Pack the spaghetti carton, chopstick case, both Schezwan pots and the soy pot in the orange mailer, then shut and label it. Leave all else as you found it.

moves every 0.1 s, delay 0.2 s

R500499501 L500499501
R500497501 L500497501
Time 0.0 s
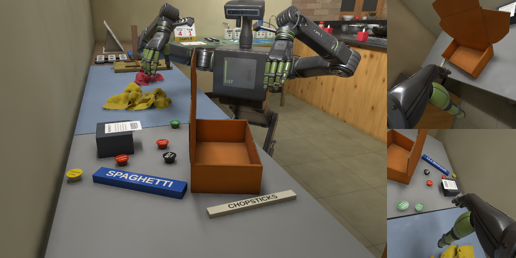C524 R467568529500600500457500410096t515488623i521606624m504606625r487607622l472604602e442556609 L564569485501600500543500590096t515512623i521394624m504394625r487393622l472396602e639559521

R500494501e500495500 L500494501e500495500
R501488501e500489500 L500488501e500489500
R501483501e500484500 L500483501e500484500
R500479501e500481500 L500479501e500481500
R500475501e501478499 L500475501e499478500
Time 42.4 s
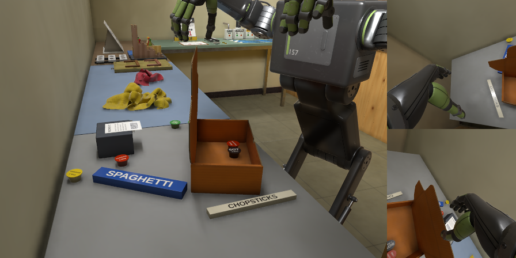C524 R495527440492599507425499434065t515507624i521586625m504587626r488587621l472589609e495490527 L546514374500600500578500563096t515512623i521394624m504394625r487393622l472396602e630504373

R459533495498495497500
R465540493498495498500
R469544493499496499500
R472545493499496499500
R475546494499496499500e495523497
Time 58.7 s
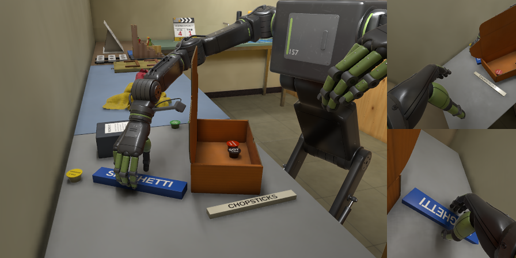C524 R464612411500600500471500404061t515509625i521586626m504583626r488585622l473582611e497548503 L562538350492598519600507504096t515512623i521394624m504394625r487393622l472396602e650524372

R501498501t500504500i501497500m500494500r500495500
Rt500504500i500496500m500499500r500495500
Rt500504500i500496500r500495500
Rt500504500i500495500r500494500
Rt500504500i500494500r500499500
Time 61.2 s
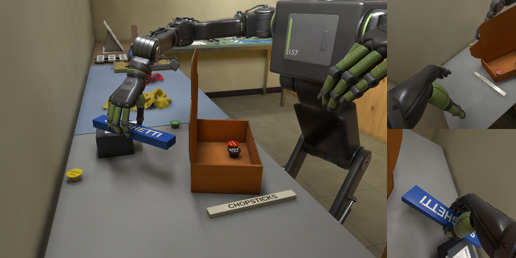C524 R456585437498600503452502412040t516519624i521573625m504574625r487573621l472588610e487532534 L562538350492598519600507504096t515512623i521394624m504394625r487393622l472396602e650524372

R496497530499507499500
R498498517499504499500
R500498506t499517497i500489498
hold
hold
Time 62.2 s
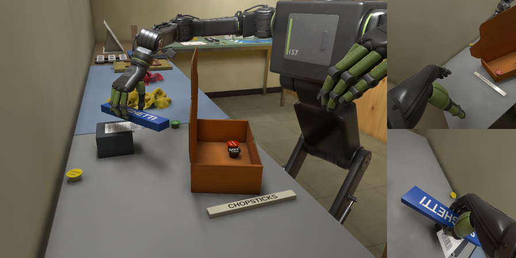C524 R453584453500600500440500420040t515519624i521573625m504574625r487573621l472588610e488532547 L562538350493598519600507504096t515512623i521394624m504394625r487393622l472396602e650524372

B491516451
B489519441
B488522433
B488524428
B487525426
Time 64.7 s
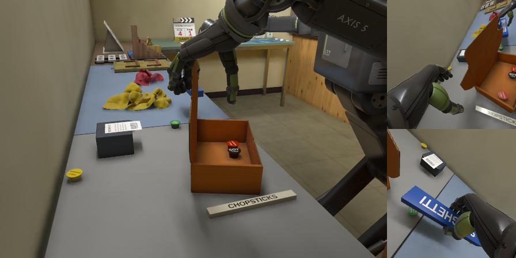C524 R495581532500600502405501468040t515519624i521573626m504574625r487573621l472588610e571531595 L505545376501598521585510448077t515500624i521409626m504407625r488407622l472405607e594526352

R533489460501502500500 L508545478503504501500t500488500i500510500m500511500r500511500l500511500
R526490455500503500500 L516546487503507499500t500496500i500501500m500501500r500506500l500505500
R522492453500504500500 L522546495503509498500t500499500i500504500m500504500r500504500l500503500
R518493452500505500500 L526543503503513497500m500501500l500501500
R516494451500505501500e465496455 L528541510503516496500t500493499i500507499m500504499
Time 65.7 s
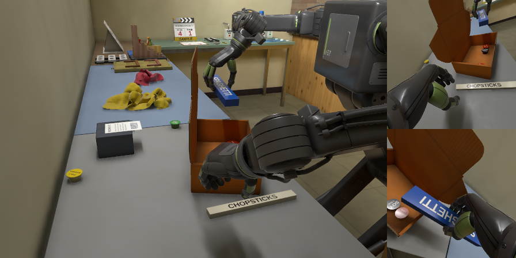C524 R522573486499600504402499480040t515519624i521573626m504574625r487573621l472588610e549527567 L521590369515594530562514423036t515479624i521428625m504426625r488426622l473423609e598541352

R496512451499507501500 L514527534502516497500
R493515453498507500500 L509524523501510498500
R491516454498507500500 L504518510500504499500
R489518455497506500500e503508452 L502510504
R489517459497506501500 Le497500501
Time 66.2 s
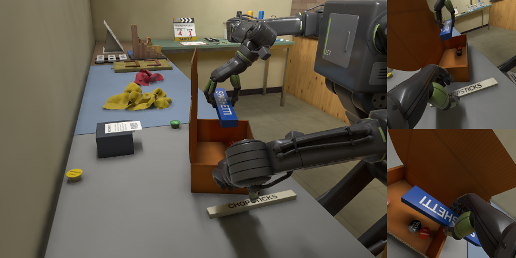C524 R521579458500600504400500494040t515519624i521573626m504574625r487573621l472588610e542532536 L530606387531592525536513408038t515480624i521427625m504426625r488426622l473423609e593549356

R491513469497505501500
R494508480
R496504492499501501500 L501499501
hold
R501498501
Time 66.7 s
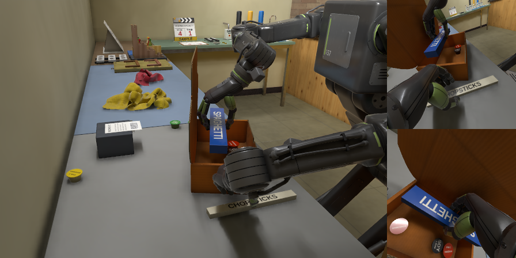C524 R516588438500600501400500504040t515519624i521573626m504574625r487573621l472588610e545536515 L530609387531592525536513407038t515480624i521427625m504426625r488426622l473423609e592549357

hold
R501499501
R501505500
R501513500
R501522501
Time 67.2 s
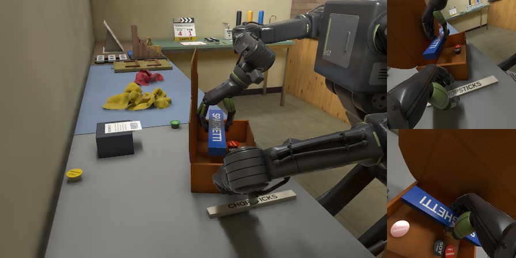C524 R515589437499600500400499504040t515519624i521573626m504574625r487573621l472588610e545536514 L530609387531592525536513407038t515480624i521427625m504426625r488426622l473423609e592549357

R500528501e506524498
R500532501e508529498
R501532501
R501527501e508522497
R501521501e509522498
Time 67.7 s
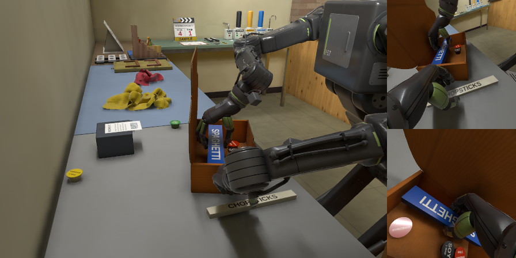C524 R515604437500600501400500504040t515519624i521573626m504574625r487573621l472588610e548546514 L530609387531592525536513407038t515480624i521427625m504426625r488426622l473423609e592549357

R501515501
R501509501499500500500
hold
hold
hold
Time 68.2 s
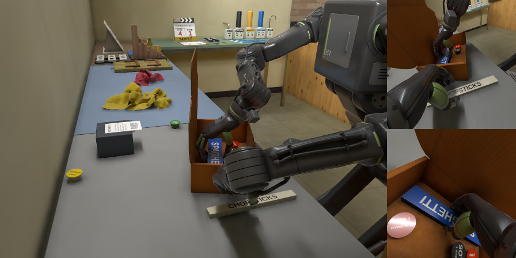C524 R515614437499600500400499504040t515519624i521573626m504574625r487573621l472588610e551555513 L530609387531592525536513408038t515480624i521427625m504426625r488426622l473423609e592549357

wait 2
L501499501
L502501501
L503503501500501500500
R501499501 L502504501
L501504501
L501503501
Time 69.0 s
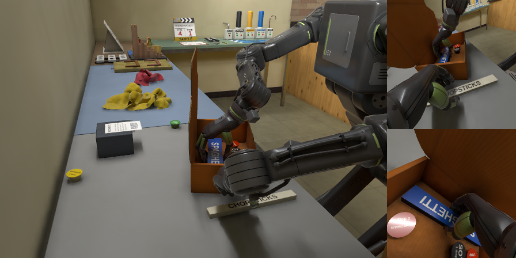C524 R515614437500600500400500504040t515519624i521573626m504574625r487573621l472588610e551555513 L530610387531592525535513407038t515480624i521427625m504426625r488426622l473423609e592550357

L501503502
L501504502
L501504501
L501503501
L501503501
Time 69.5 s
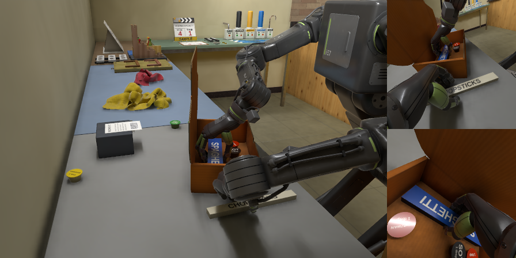C524 R515614437500600500400500504040t515519624i521573626m504574625r487573621l472588610e551555513 L530613387531592525535513407038t515480624i521427625m504426625r488426622l473423609e592551358

L501504501
L501504501
R501498501 L501499501
hold
Rt502516497
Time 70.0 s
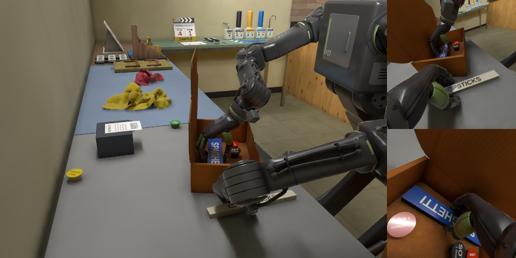C524 R515614437500600500400500504040t515519624i521573626m504574625r487573621l472588610e551555513 L530615387531592525535513407038t516480624i521427625m504426625r488426622l473423609e591552359

hold
Lt499501501
hold
Rt501516497i500490498 Lt499500501m500501500r500501500l500501500
R501499501t500508499i500495499m500498499r500499500l500501500 L501498501t499495500i500504500m500505500r500505500l500505500
Rt499500500i500501500m500501500r500501500 L501497501t499494500
Rt500498500i500502500m500503500r500503500l500502499 L500497501t500494499i500504500m500505500r500505500l500505500
Rt500496500i500504500m500505500r500505500l500504499 Lt500495499i500504500m500505500r500505500l500505500
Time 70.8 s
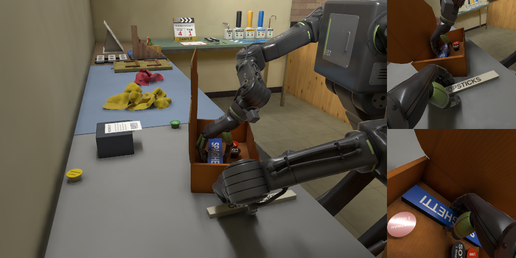C524 R515614437500600500400500504040t516518624i521574626m504574625r487574621l472589609e551555513 L530615387531592525535513407034t515478625i521429625m504429625r488429622l472426609e591552358

R501494501t500492500i500510500m500509500r500509500l500507497 Lt500495500i500504500m500505500r500505500l500505500
R500487501m500510500l500503499 Lt500497500i500504500m500505500r500505500l500505500
R501479503500500501500t500496500i500505500m501509500l500499500 Lt500500501i500504500m500505500r500505500l500505500
R505473506501499503500m501507500l500495502 L501498501499500500500t500502500i500504500m500499500r500501500l500505500
R510470514501498508500i500499500l500494502 Li500504501m500499500r500499500l500505500
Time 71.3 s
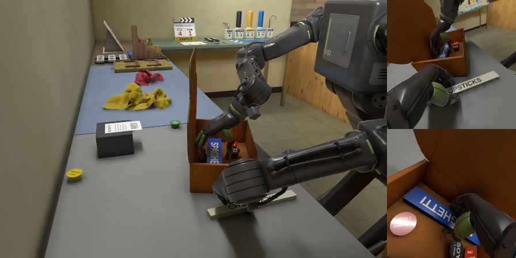C524 R516610437500600500400500504058t515510624i521584626m504583625r487583621l472594607e551554513 L530614387531592525535513407022t515472625i521435625m504435626r488435622l472434609e591552359

R516470525501497513500m500499500 Li500504500l500505500
R517472535501496514500m500496500l500498500e490488532 Li500505500l501500500
R514474541501496514500e491486538 Li500507500
R511477545500495513500l500499500e494487541 Lt500496500i500501500m500501500r500501500l500501500
R511478546499495513500l500498500e497489544 Lt501490498i500503498m500502499r500502499l500501500
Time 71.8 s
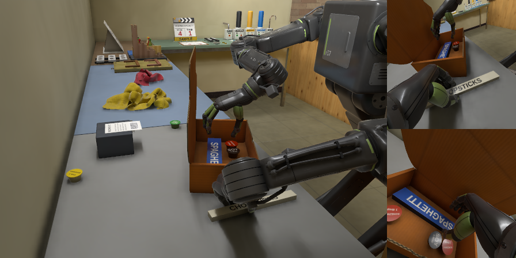C524 R521595449480598500402480499059t515510624i521583626m504585625r487584621l472587609e546549524 L530614387531592524535513407022t515475625i521440626m504435626r488435622l472438609e591552358

R511482546499495512500e500489544 Lt501489498
R510486544499496512500 Lt500489497i500505498m500503499l500501500
R507490536499497510500 Lt500489497i500506498
R505493526499498507500 Lt500489497m500504499
R503496515 L501500501t500488497i499505499r500501500l501503499
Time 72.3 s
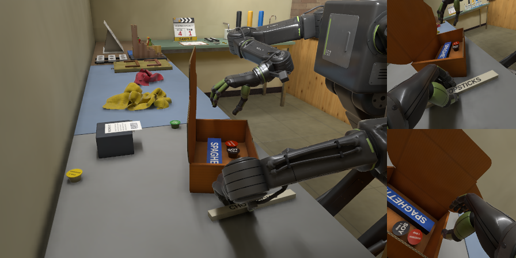C524 R525585472457590496410457492059t515510624i521583626m504584625r487584621l472585609e545543548 L530614387531592524535513407017t516471624i521442625m504436625r488437621l472438610e591552358

R502499506500500501500 Li499506499
Lt501486496i499506498m500505498
Lt501485496i500506498
hold
hold
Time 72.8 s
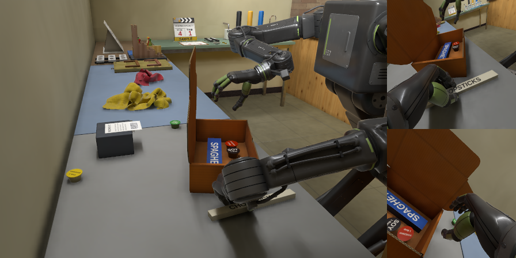C524 R526583477453588495412453491059t515510624i521583626m504584625r487584621l472585609e547542555 L530614387531592524535513407016t516471624i521442625m504437625r487437621l472439609e591552359

hold
R500499502
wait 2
L501498501
L502492501
L502482501500499500500
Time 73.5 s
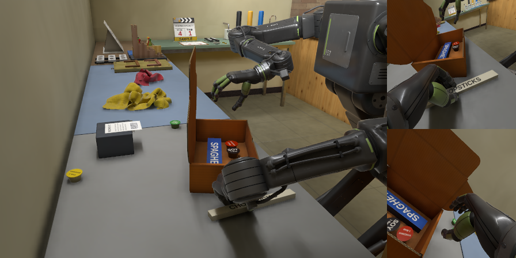C524 R526583478453588495412453491059t515510624i521583626m504584625r487584621l472585609e547542556 L530614387531592524535513407016t516471624i521442625m504437625r487437621l472439609e591552359

L501468499500498500500
L502458498499497500500t498489497i499506498m501507498r500501500
L504453497498493499500t500496499m500502500
R501500501 L504453497497489499500r500501500
L502465501498488499500t499504503i500500502m500501502r500504500l500504500
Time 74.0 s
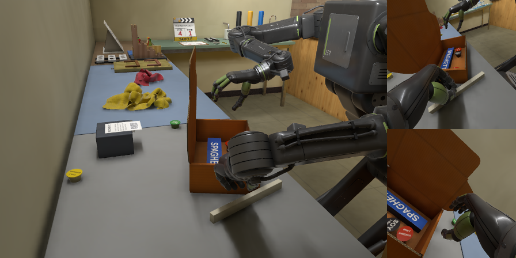C524 R526583478453588495412453491059t515510624i521583626m504584625r487584621l472585609e547542556 L530599386531592524538511408000t516459621i521448624m504442623r487438621l473441609e594547355

L500484504t499504503m500502502r500504500
L500497503t499502502i501502501m500503501r500504500l500504500
Lt500497501m500505500r500504500l500504500
L501499501t500496500m500505500r500504500
Lt500495500i500501500m500504500r500505500
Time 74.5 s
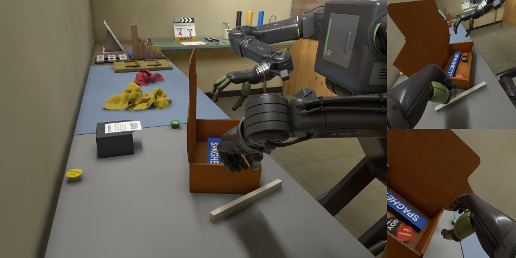C524 R526584478453588495412453491059t515510624i521583626m504584625r487584621l472585609e547542556 L531588386528592526550509414001t515462624i521448626m504445625r487442621l473445609e601541351

Lt500496499i499503499m500501500r500505500
L502504499500499500500t500501499i499500500m500496500r500500501l499496501
L503511496500497501500t500511500i500487502m500488500r500491501l497488502
L503521495499494503500t500521500i501482500m500484500r500478501l499478501
L502529496498492504500t500520500i500480499m500482500r500482500l501481499
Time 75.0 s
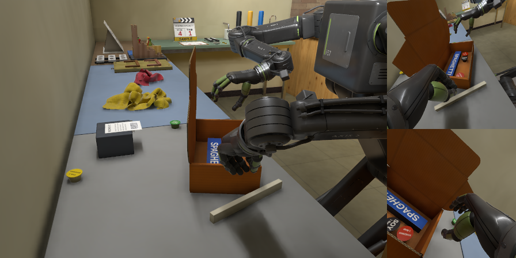C524 R526584478453588495412453491059t515510624i521583626m504584625r487584621l472585609e547542556 L531590386528592526551509414000t514460624i521448626m504446625r487447622l472445609e601541351

L497526501497493508500i500485499m500486500r500490499l502488499
L489517507496495512500i500492499m500492500r500494499l501494499
L488511509496497510500
L494511507498499506500
L498508504
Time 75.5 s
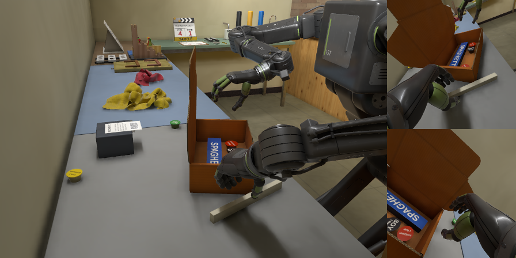C524 R526584478453588495412453491059t515510624i521583626m504584625r487584621l472585609e547542556 L528602386512596524559513420041t515481624i521425626m504425625r487426622l472423609e606543349

L500503502
hold
hold
L502506500t500497500i500502500m500503500r500503500l500502500
L502515500t500495500i500504500m500505500r500505500l500505500
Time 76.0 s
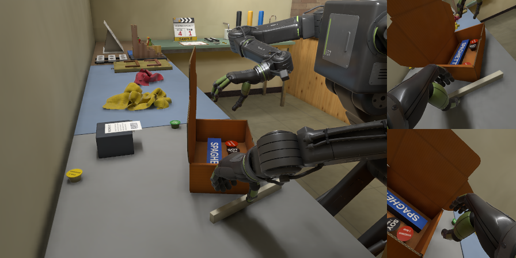C524 R526584478453588495412453491059t515510624i521583626m504584625r487584621l472585609e547542556 L526606387509597524558514420042t515482624i521425625m504425625r487424622l472422609e606545350

L501518500t500495500i500504500m500505500r500505500
L501517500t500496500i500504500m500505500r500505500l500505500
L501509501t500496500i500504500m500505500r500505500l500505500
L501502501499500500500i500504500m500505500r500505500l500505500
Lt500497500i500504500m500505500r500505500l500505500
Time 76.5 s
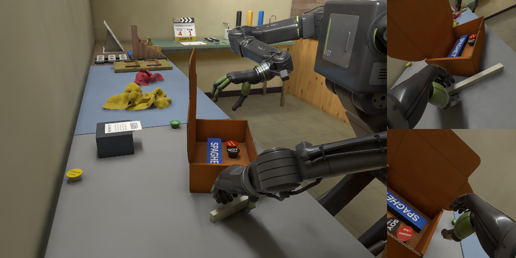C524 R526584478453588495412453491059t515510624i521583626m504584625r487584621l472585609e547542556 L526614386509597524558514420031t515476624i521429625m504431625r487431622l472428609e605548351

Lt500496500i500504500m500505500r500505500l500505500
Lt500496500i500504500m500505500r500505500l500505500
Lt500496500i500504500m500505500r500505500l500506500
Lt500496500i500504500m500506500r500505500l500506500
Lt500496500i500505500m500506500r500505500l500506500
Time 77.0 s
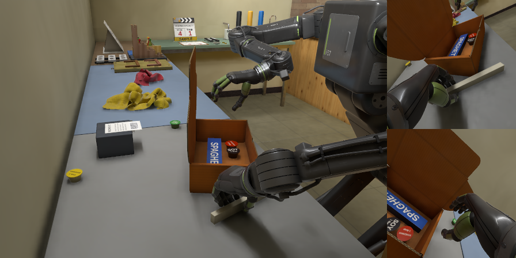C524 R526584478453588495412453491059t515510624i521583626m504584625r487584621l472585609e547542556 L526614386509597523558513420018t515471624i521436625m504439626r487438622l472436609e605548351

Lt500496500i500505500m500506500r500506500l500506500
Lt500501500i500505500m500500499r500506500l500506500
Li500505500r500500499l500502500
Li500505500l501500500
L501498501i500505500
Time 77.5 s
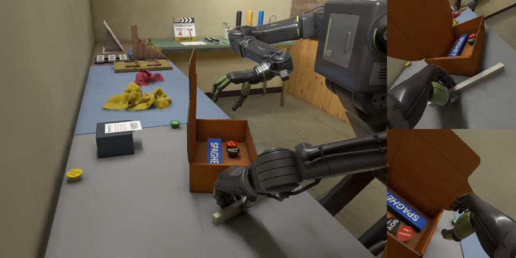C524 R526584478453588495412453491059t515510624i521583626m504584625r487584621l472585609e547542556 L526614386509597523558514420013t515471625i521443626m504443625r487445622l472445610e605548351

L501491501t500493499i499502499m500501500r501500500l501501499
L502481501t501486496i499505497m500503499
L504468498499499499500t502479494i499507496m500505498r500501500
L507459495i499510496r500502499
L509454494498496498500i499511496e511477492
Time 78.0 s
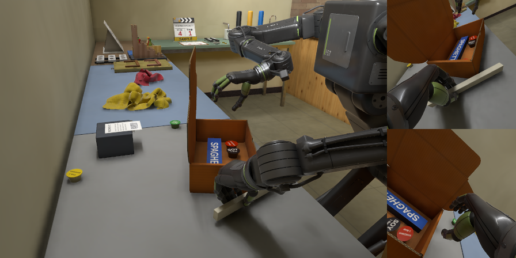C524 R526584478453588495412453491059t515510624i521583626m504584625r487584621l472585609e547542556 L527606386510597522559513420009t515468624i521443626m504444625r488444621l473445609e607545350

L508454498497494497500i499512495m501505498e513477493
L503461509497491497500r500501500e510482495
L497469520497487498500
L491478531498484499500
L487485539498483501500
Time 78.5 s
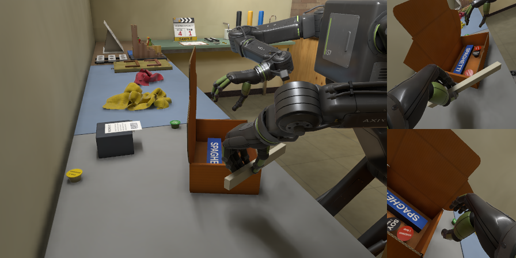C524 R526584478453588495412453491059t515510624i521583626m504584625r487584621l472585609e547542556 L529587386511598519568507427009t515467624i520444625m504444625r488444621l473445609e612535347

L487490542499483501500
L488491541499483501500
L490493538500483501500
L492494536500483502500
L494498535500483502500
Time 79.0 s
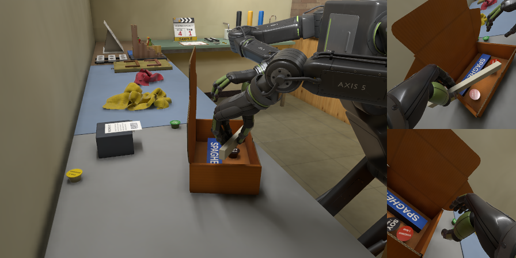C524 R526584478453588495412453491059t515510624i521583626m504584625r487584621l472585609e547542556 L522580406504598518587506451009t515468624i520444625m504444625r488445621l473445609e608535348

L494503534501482502500t500483494i500512496
L493511532502481503500
L493517530503481503500
L494516524503484503500
L496512517503488503500
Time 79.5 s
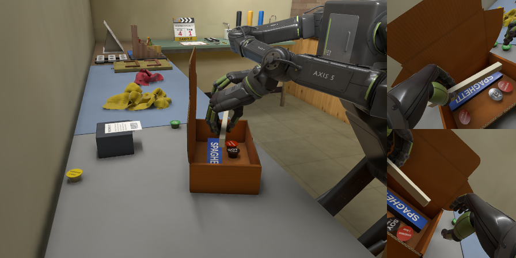C524 R526584478453588495412453491059t515510624i521583626m504584625r487584621l472585609e547542556 L517583424493598519598510483009t515468624i521444626m505444625r488444621l473445609e597541352

L499506509
hold
hold
hold
L500499501500499500500
L498502501500501500500
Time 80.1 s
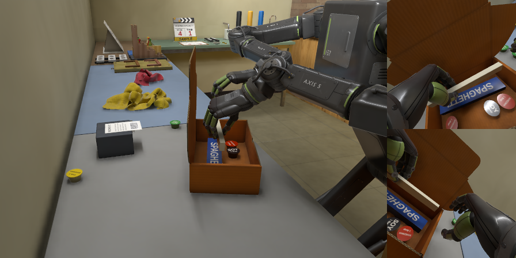C524 R526584478453588495412453491059t515510624i521583626m504584625r487584621l472585609e547542555 L516588430487597522599514497009t515468624i521444626m505444625r488444621l473445609e592549357

L494507500500504500500
L494516500500504500500
L497527500500503500500e501507502
L500531501e501509503
L501529501
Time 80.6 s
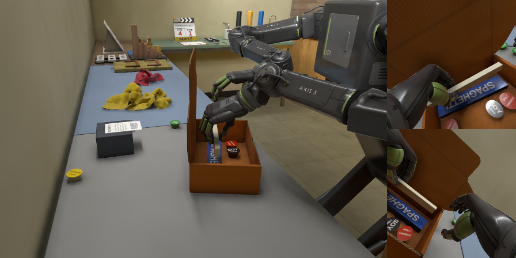C524 R526584478453588495412453491059t515510624i521583626m504584625r487584621l472585609e547542555 L513595430489597522599513492009t515468624i521444626m505444625r488444621l473445609e592551358

L501523501
L501516501
L501508501
L501503501
hold
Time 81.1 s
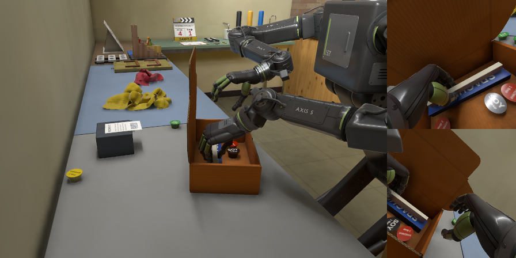C524 R526584478453588495412453491059t515510624i521583626m504584625r487584621l472585609e547542555 L513607430489597522599513492009t515468624i521444626m505444625r488444621l473445609e593555359

hold
Rt500494500i500506500m500506500r500507500l500507499 Lt500487496i499508497m500503499
Rt500482500i500518500m500518500r500519500l500516495 Lt500496499i500503499m500501500
Rt500482499i500519499m500520500l500516494 Lt500501500i500499500m500499500r500499500l500499500
Rt500486499i500512499 Lt500503500i500497500m500497500r500496500l500497500
Ri500504499r500505500 Lt500505500i500495500m500495500r500496500l500494500
Lt500516500i500479500m500483500r500482500l499484501
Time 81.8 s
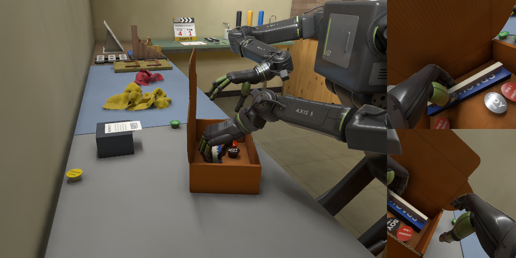C524 R526584478453588495412453491089t515495625i521600626m504599625r487600622l472599605e547542555 L513607430489597522599513492011t515469624i521443626m504444625r488444621l473445609e593555359

Lt500525500i500475500m500478501r500476501l498475502
Lt500532500i500468500m500465500r500468501l499465497
Lt500527499i500473500m500471501r500475501l500470493
Lm500478499r500482499
Li499493499m500485498r500487499l501492496
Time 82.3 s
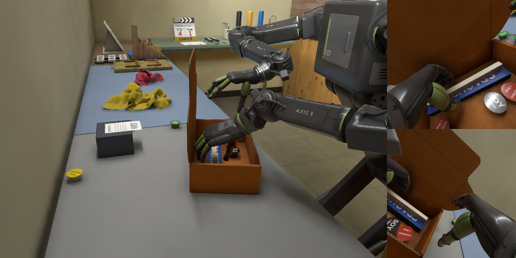C524 R526584478453588495412453491096t515489623i521604625m504605625r487605622l472602603e547542555 L513607430489597522599513492063t515494625i521415626m504418626r487418623l471416610e593556359

Li499496500m499488498
Lm499490498
hold
hold
hold
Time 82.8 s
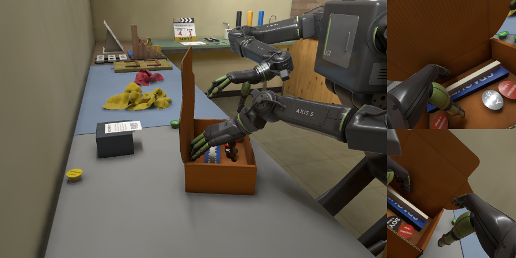C524 R526584478453588495412453491096t515489623i521604625m504605625r487605622l472602603e547542555 L513607430489597522599513492096t515510624i521397625m504394625r487396622l472397603e593556359

L500497501
L500490501m500498500
L501480501m500499500
L506469501499500500500m501500500
L511460502499501499500m501501500
